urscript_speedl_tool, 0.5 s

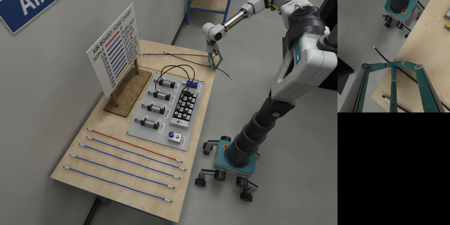R 333 977 1059, 29 95 -9, -91 30 28, 2, tips 0 -7 199, 6 3 200, -8 4 200. Base. Camera 1841, 0 83 56, 100 1 0

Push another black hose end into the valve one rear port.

speedl(in_tool([0.000, 0.000, 0.000, 0.00, 0.00, 0.00]), a=5)
rq_move(232)
set_thumb([0.000, -0.010, 0.000])
set_index([0.016, 0.011, 0.000])
set_middle([-0.012, 0.008, 0.003])
set_base([0.000, 0.000, 0.000])
